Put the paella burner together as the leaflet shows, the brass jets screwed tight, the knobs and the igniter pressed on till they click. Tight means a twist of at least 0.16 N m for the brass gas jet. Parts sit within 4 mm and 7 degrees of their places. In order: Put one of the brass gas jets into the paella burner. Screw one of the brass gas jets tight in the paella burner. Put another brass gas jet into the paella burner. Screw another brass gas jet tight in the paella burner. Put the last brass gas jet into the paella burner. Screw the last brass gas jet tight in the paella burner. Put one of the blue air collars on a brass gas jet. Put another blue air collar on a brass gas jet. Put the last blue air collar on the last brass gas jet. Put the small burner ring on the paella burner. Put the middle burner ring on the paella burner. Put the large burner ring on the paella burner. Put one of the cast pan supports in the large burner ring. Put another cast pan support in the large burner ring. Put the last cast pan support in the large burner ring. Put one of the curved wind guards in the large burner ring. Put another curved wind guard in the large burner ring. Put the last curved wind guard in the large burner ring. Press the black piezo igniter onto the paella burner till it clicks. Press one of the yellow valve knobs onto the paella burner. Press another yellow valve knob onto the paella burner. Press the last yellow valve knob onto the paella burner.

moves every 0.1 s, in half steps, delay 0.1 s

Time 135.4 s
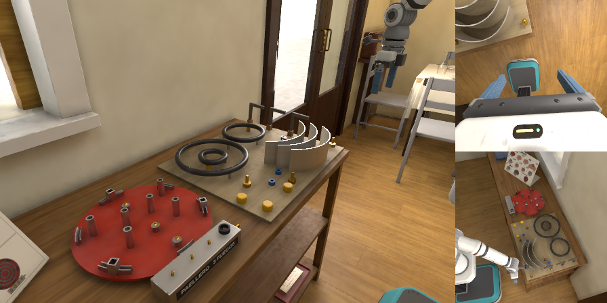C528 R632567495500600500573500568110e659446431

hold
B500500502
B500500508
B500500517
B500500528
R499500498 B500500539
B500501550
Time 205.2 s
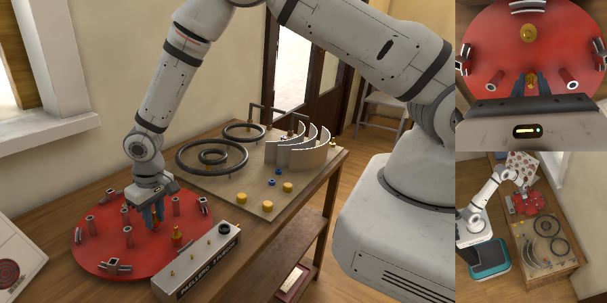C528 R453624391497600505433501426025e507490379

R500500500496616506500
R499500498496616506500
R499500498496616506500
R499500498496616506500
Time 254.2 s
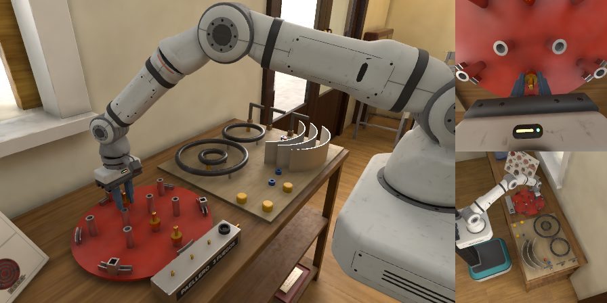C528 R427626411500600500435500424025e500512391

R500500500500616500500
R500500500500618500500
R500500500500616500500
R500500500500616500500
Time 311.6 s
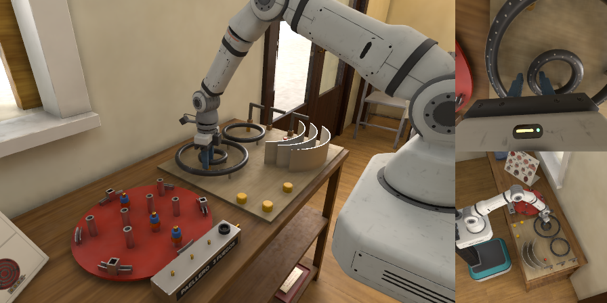C528 R482626468499600500532500595034e526497427

hold
hold
hold
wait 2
R500480500
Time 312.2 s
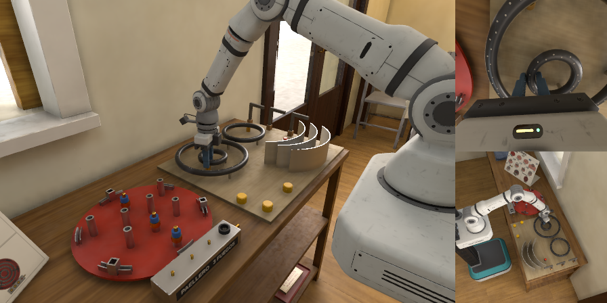C528 R482626468499600500532500595021e526497427

R499460498
R496446491500496500500
R493448481500492500500
R488458466500486500500
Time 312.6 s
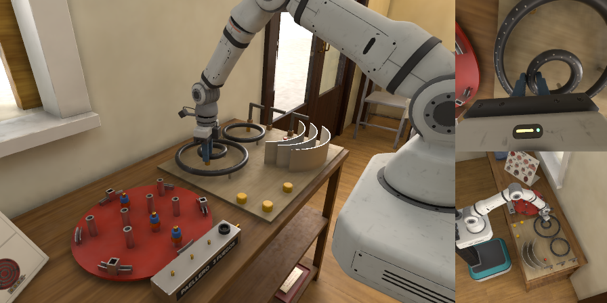C528 R481619467499600500531500595021e528492425

R484472450500478500500
R475480425500468500500
R468482407500460500500
R462480390500454500500
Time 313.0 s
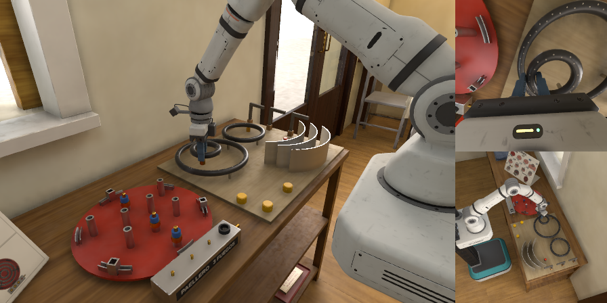C528 R477613455499600500513500599021e527486418

R460480381500448500500
R458480378500446500500
R457478379500446500500
R456478381500446500500
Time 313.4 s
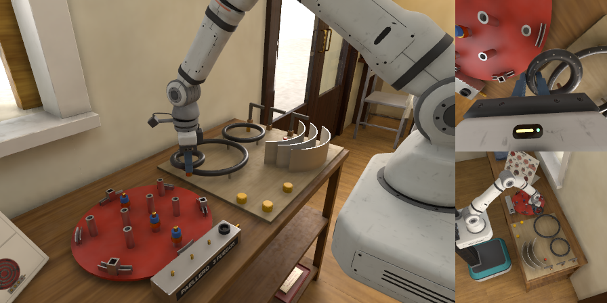C528 R469609430499600500476500597021e522480404

R455478384500446500500
R455480389500448500500
R456482395500450500500
R462484412501456502500
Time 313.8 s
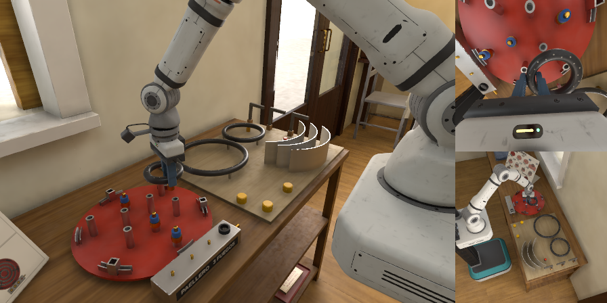C528 R460605406500600500441500581021e518476390

R468486429499464503500
R477494449498476501500
R486504467500484500500
R491518482500490500500
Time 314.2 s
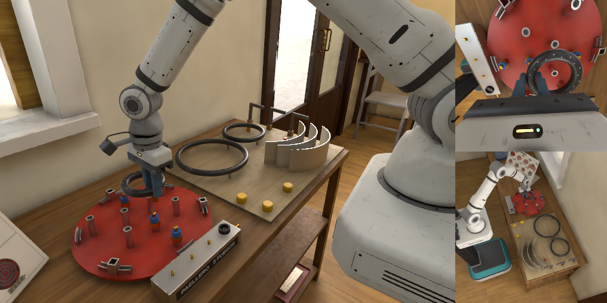C528 R454604392499600500424500565021e516476380

R494524492
R499518498
R502506499501500502500
hold
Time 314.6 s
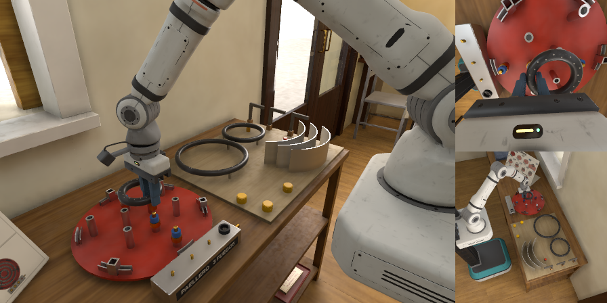C528 R453608391499600500422500563021e514479379

R500498500
hold
hold
hold
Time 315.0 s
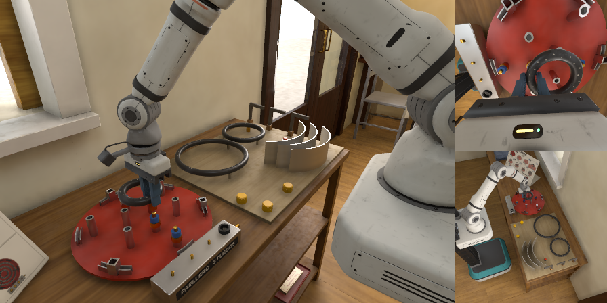C528 R453608391499600500422499563021e514479379

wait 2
R500500500
R500504500500500500500
R500508500499500498500
R498510501
R498510501
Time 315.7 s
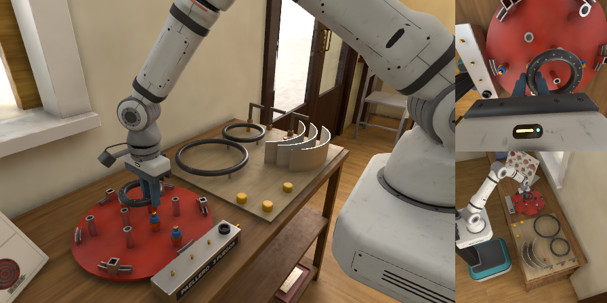C528 R453609391499600500422500563021e513480379

R500510500
R502510499
R500510500
R500508500
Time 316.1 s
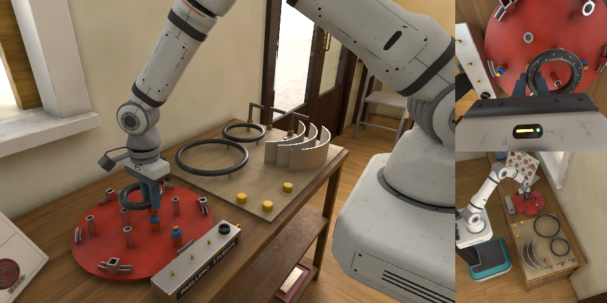C528 R453611391500600499422500563021e512482380

R500508500
R502510499
R502510499
R500508500
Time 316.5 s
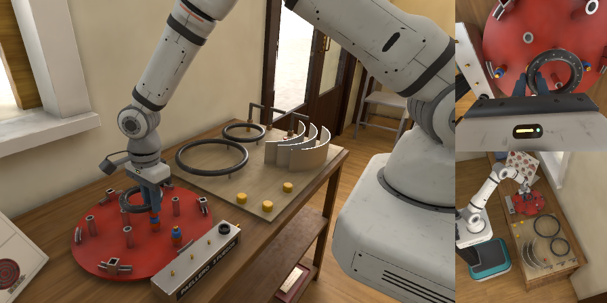C528 R453613391500600500422500563021e511483380

hold
hold
R500498500
hold
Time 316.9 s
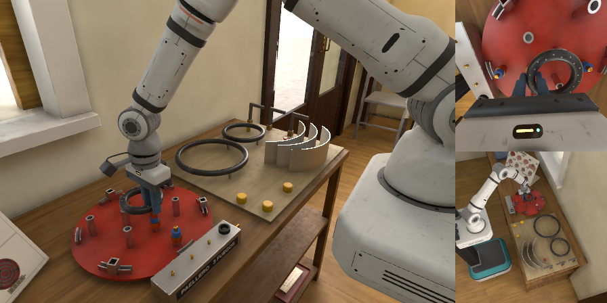C528 R453614391500600499422500563021e511483380

hold
hold
R500500500500500500514
R500500500500500500506
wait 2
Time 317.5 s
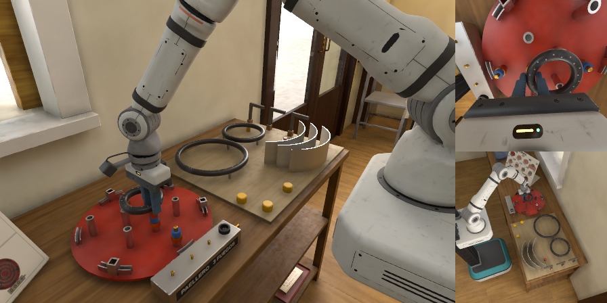C528 R453614391500600499422500563024e511483380

hold
hold
R500478500
R501458502499500498507
R507452510
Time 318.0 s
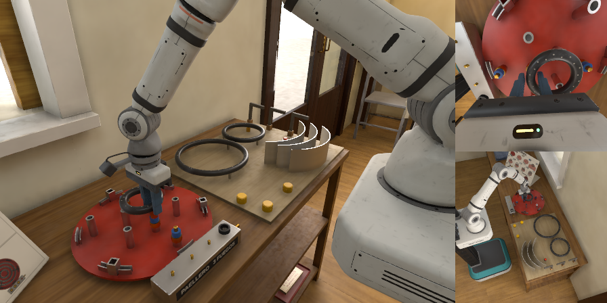C528 R453613391500600499422500563027e511483380

R513464523500504500500
R526480550500508500500
R541492576500512500500
R555500600500516500500
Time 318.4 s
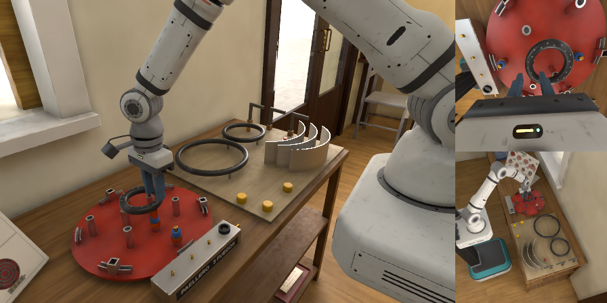C528 R455605396500600499424501565034e516477382

R565502615500520500500
R568502622500522500500
R569502624502522499500
R568502622502520499500
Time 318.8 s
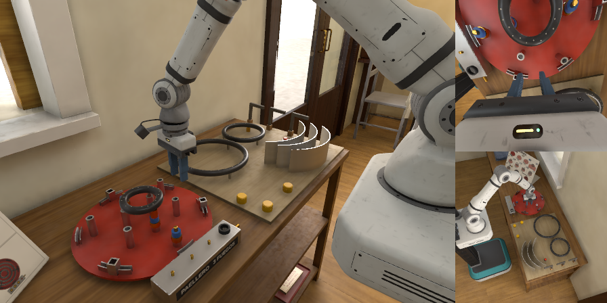C528 R468605419500600499433501574034e522475396

R568502622502520499500
R569504624500520500500
R569504624500520500500
R568502622502520499500
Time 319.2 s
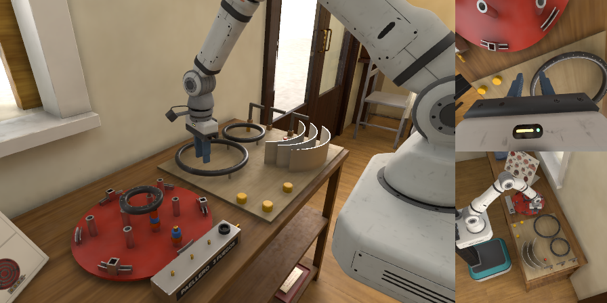C528 R482606445500600499445501583034e530476410

R568500622502522499500
R568502622502522499500
R568504622502520499500
R567502623502520499500
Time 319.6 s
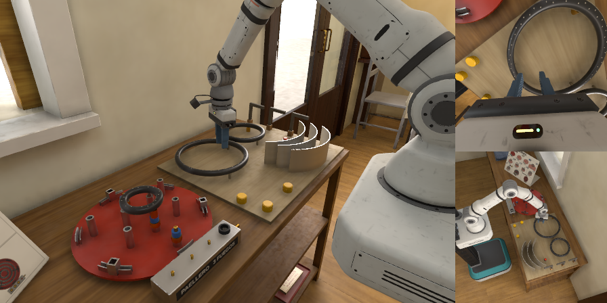C528 R496606470500600499458501591034e538479424

R568502622500520500500
R568502622500520500500
R565502620502520499500
R556502602502518499500
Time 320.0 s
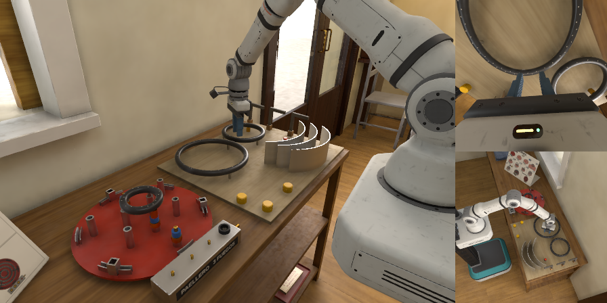C528 R510607496500600499471501596034e547487437

R545506578502514499500
R527516547502508499500
R512524525502504499500
R503518510
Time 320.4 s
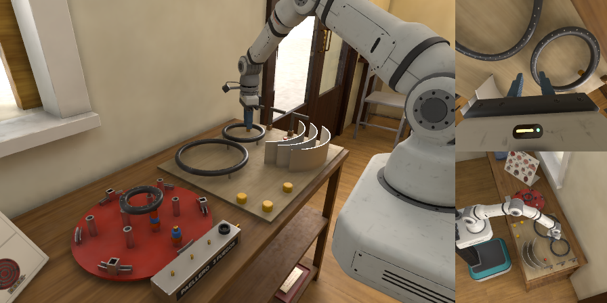C528 R519609513500600499481501598034e553496446

R501508502
hold
hold
hold
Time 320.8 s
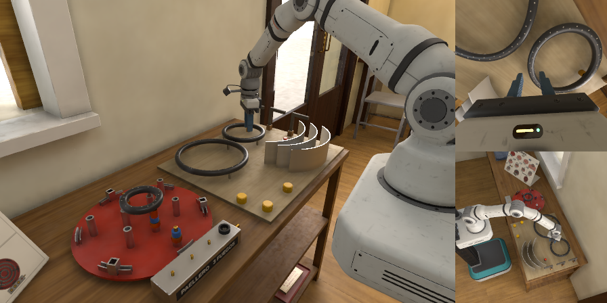C528 R520611514500600500482500598034e553498447

R502520499
R504542498501498502500
R504556498
R502554499
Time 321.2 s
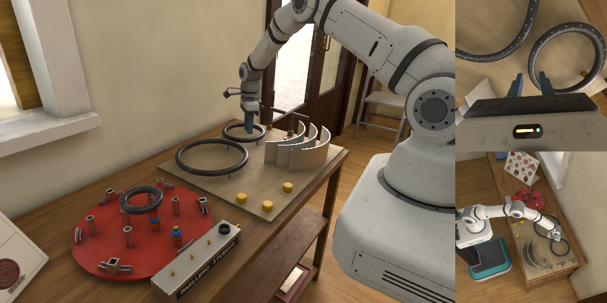C528 R520615514500600500481500598034e552500448

R502546499
R502538499
R500522500
R500508500
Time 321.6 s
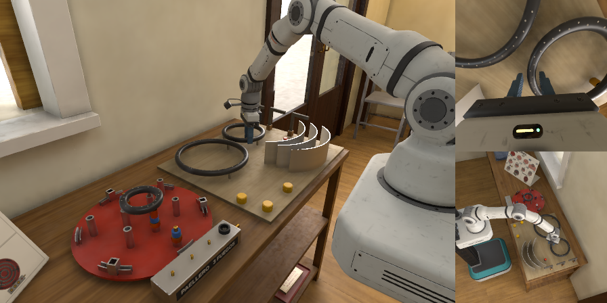C528 R520625514500600500481500598034e552506450

hold
R500498500500498500466
hold
R500500500
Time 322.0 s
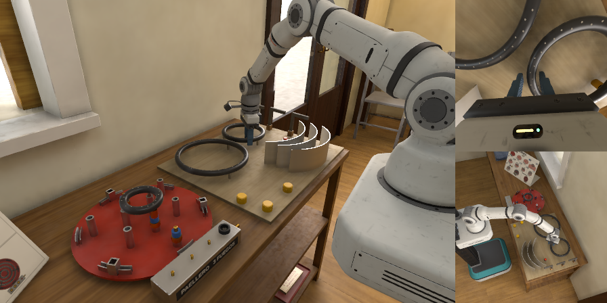C528 R520626514500600500480500598029e551507450

hold
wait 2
R502498499
R502492499
R500482500
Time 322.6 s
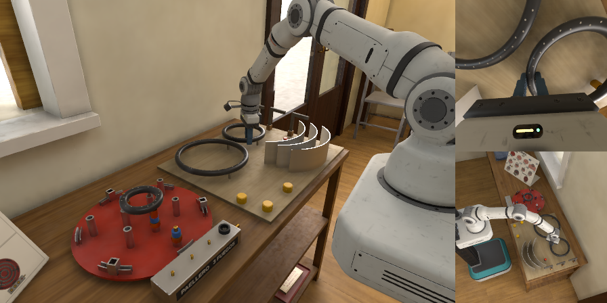C528 R520626514500600500480500598017e551507450

R499476503
R499474503
R500482500
R500490500503500501500
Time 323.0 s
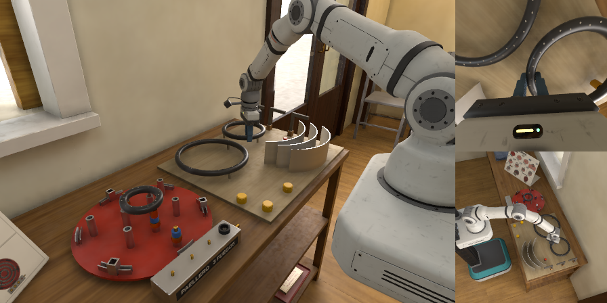C528 R520623514500600500480500598017e552505450

hold
hold
hold
R500480500
R500458500
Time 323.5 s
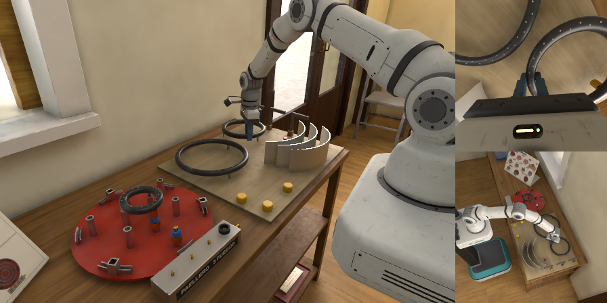C528 R520622514499600500480500598017e552504449

R499432494
R496420487503496501500
R490420474503492501500
R485432460502490499500
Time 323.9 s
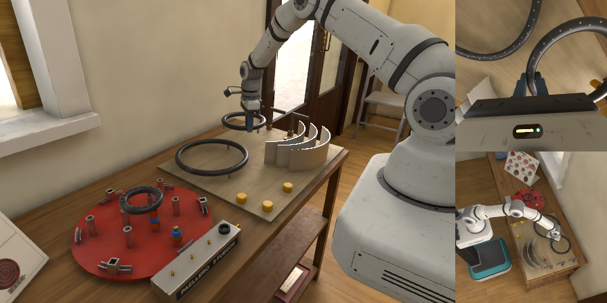C528 R520610513499600500479499598017e553495446

R480450445500486500500
R474464433500482500500
R468480416500476500500
R461490401502472499500
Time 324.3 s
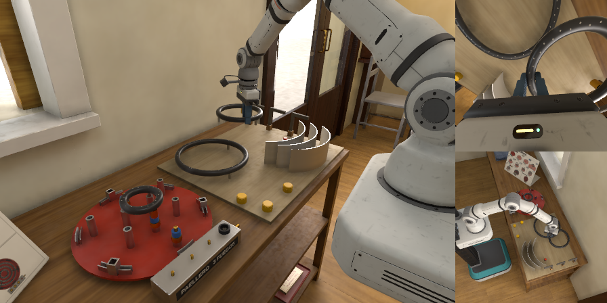C528 R516599502499600500470499595017e552484438

R457496389502470499500
R455498389501470502500
R455498389501470502500
R454498391500470500500
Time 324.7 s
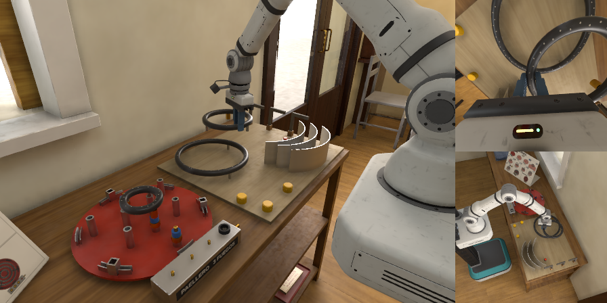C528 R507598480499600501450499587017e547474427

R454496391500468500500
R452496392500468500500
R450496393501470502500
R449496396501470502500
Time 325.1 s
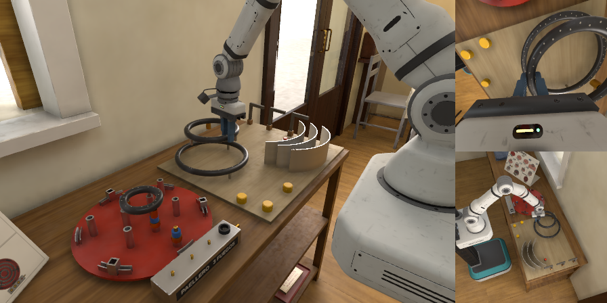C528 R498598458500600501432500573017e541469415

R449498396501468502500
R448498397500468500500
R448498397500470500500
R446498397501470502500
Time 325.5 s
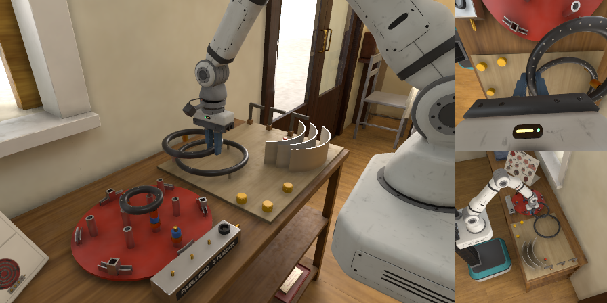C528 R487598436500600501417499556017e535466403

R445498400499470503500
R443496401499468503500
R443498405501470502500
R446498413501472502500
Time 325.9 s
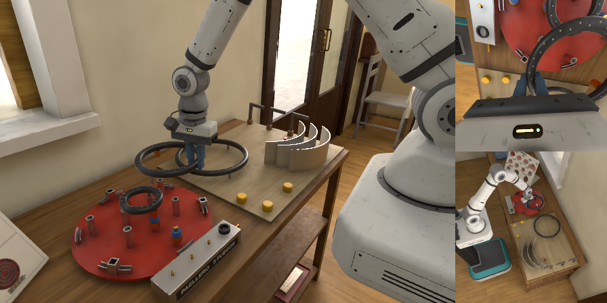C528 R476598414500600501407500536017e529466392

R456500428498478501500
R466504443498484501500
R475518461499488503500
R482532473501492502500
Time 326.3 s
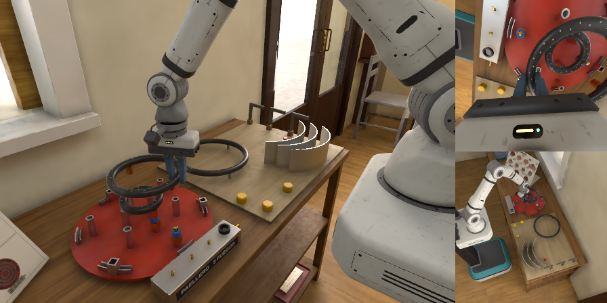C528 R467599399500600500402500520017e524468383

R490538485501496502500
R495536494
R499522498
hold
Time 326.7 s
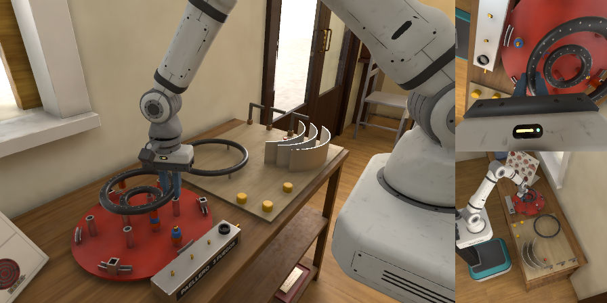C528 R465606395500600501401500516017e519473382

hold
R500496500499500503500
hold
hold
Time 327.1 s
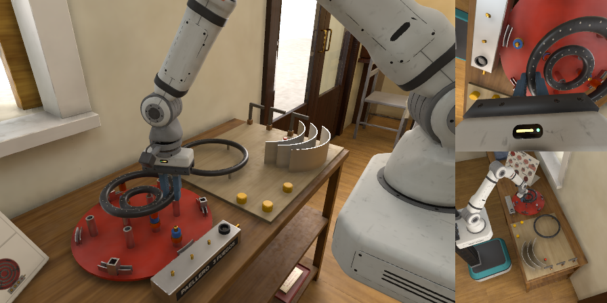C528 R464607395500600500401500516017e518474382

hold
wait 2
R502502499
R502506499500498504500
R502508499
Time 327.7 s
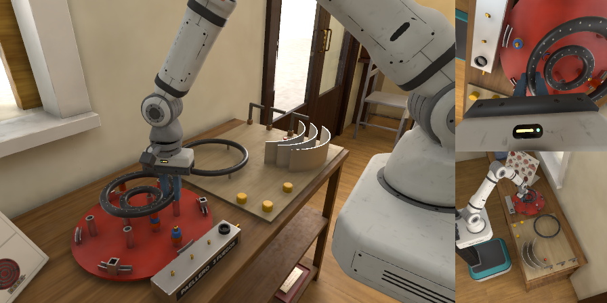C528 R465608395500600500401500516017e518474382

R500508500
R500508500
R500508500
R500508500
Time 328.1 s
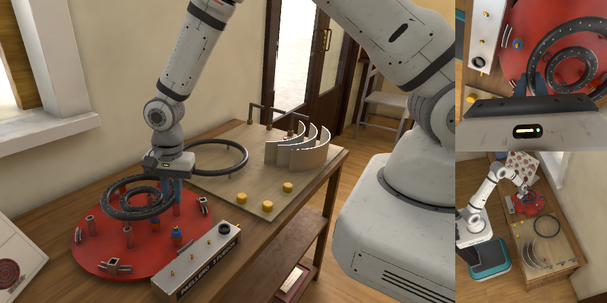C528 R465610395499600500401499515017e517475382

R500510500
R500510500
R500508500
R500506500
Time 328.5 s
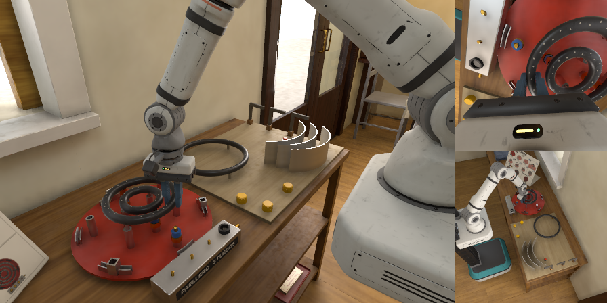C528 R465613395499600500401499515017e516477382

R500508500
hold
R500498500
hold
hold
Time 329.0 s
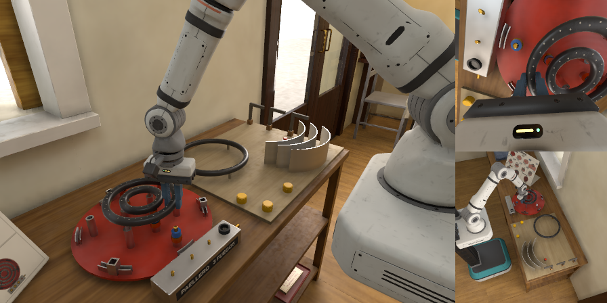C528 R465614395498600500401498515017e515478383

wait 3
R500498500501500502515
R500500500500500500510
hold
hold
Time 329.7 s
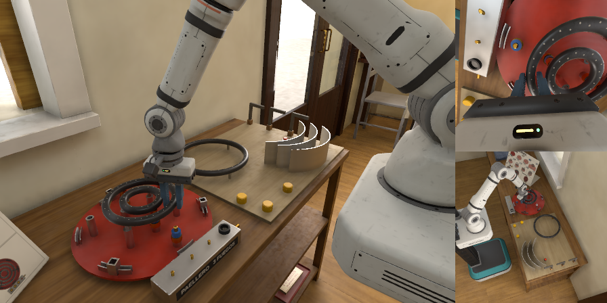C528 R465614395499600500401499515027e515478383

hold
hold
R500476500
R501454502500502500507
R500448509500508500500
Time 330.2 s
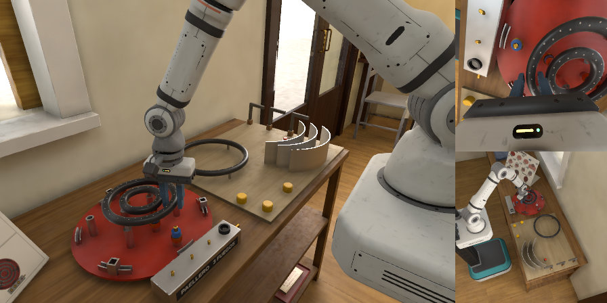C528 R465612395499600500401499515027e516477383

R499462521500520500500
R493482541500540500500
R491496560499560498500
R491502578497576499500
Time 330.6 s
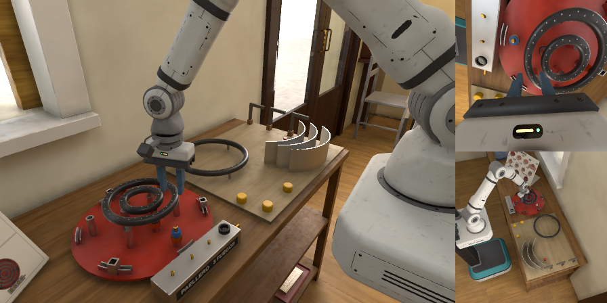C528 R464604399498600500404498529034e520472384

R488504590500588500500
R488502595500594500500
R488504595500594500500
R487502597500594500500
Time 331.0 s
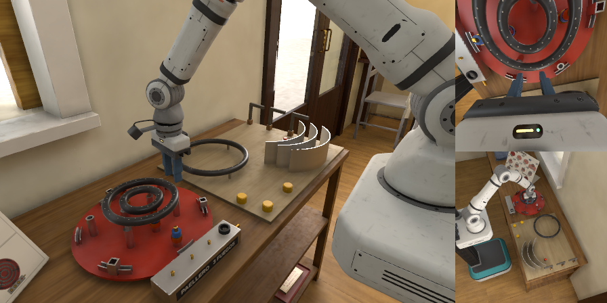C528 R462605416499600500438500578034e520477394

R489504596499594498500
R488502595500596500500
R488504595500596500500
R488502595500594500500
